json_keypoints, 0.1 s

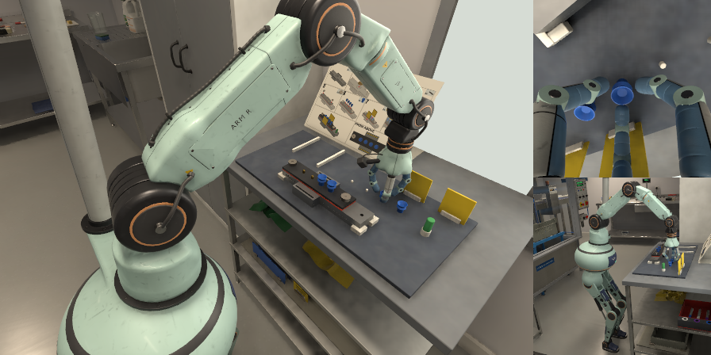R 552 -102 44, 0 0 -100, 87 50 0, 34, tips 0 -25 147, 22 13 146, -21 12 146. Base. Camera -92 -391 597, 48 62 -62, 78 -62 -2
{"arm": {"points": [552.0, -101.9, 164.1, 529.0, -115.4, 44.0, 575.4, -88.6, 44.1], "thumb": [0.0, -24.9, 146.6], "index": [21.6, 12.8, 146.2], "middle": [-21.1, 12.2, 146.1]}, "base": [0.0, 0.0, 0.000]}

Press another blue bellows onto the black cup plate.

{"arm": {"points": [551.9, -101.9, 157.3, 529.2, -115.4, 37.3, 575.6, -88.7, 37.4], "thumb": [0.0, -24.5, 146.6], "index": [21.6, 12.9, 146.2], "middle": [-20.4, 11.6, 146.1]}}
